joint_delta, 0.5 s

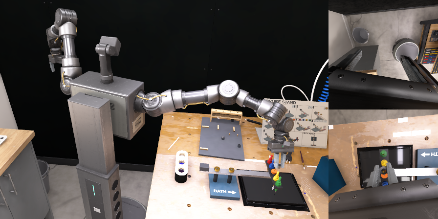R joints 127 62 93 49 50 45 111, 114 -915 203, -30 -16 -94, -46 89 0, 19. L joints 159 10 118 116 19 44 131, 308 576 344, 0 0 -100, 0 -100 0, 110. Torso joints 781. Base. Camera -1000 -755 1083, 79 32 -51, 39 -92 2

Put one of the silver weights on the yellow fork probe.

R482521518482488499494498 L499500501499500500501500 B500500500
